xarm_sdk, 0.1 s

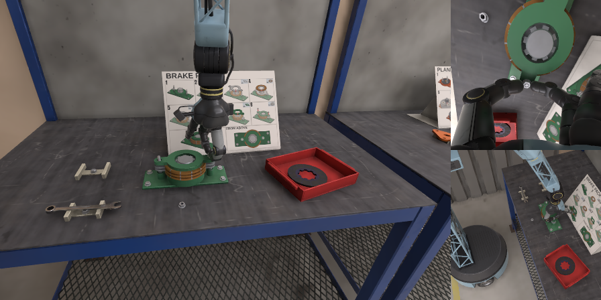R 616 -410 80, 0 1 -100, 98 17 0, 11, tips 0 -16 158, 30 124 158, 0 18 161, -30 124 157. Base. Camera -1 -283 447, 84 -24 -49, -25 -97 4
arm.set_servo_cartesian([615.8, -410.2, 79.8, -179.9, -0.4, 100.1])
arm.set_gripper_position(63)
arm.move_thumb(0.0, -16.3, 158.1)
arm.move_index(30.3, 123.8, 157.9)
arm.move_middle(0.0, 18.2, 160.5)
arm.move_ring(-30.3, 124.5, 156.9)
base.move(0.0, 0.0, 0.0)

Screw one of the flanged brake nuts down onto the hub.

arm.set_servo_cartesian([616.6, -409.6, 78.6, -179.9, -0.4, 75.6])
arm.set_gripper_position(0)
arm.move_thumb(0.0, -15.3, 156.1)
arm.move_index(30.3, 120.8, 159.9)
arm.move_middle(0.0, 10.2, 157.5)
arm.move_ring(-30.3, 118.5, 161.9)
